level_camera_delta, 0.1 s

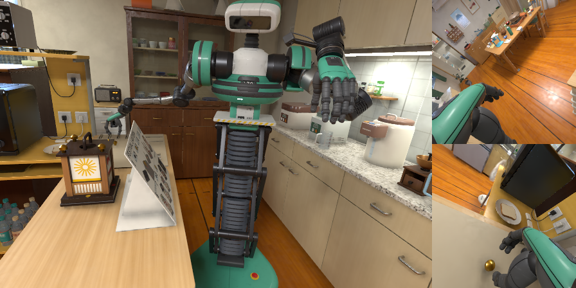R -598 439 1425, 0 100 0, -100 0 5, 42, tips 14 18 124, 24 75 125, 7 76 125, -10 40 66, -22 39 60. L 262 98 587, 0 100 0, 10 0 99, 96, tips 15 12 123, 21 -106 124, 4 -106 125, -13 -107 122, -28 -104 102. Base. Camera 1367, 2 32 95, 100 -6 0

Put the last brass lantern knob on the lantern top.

R498517503501501501501t500500500r500500500l500500500 L500500499 B500500500
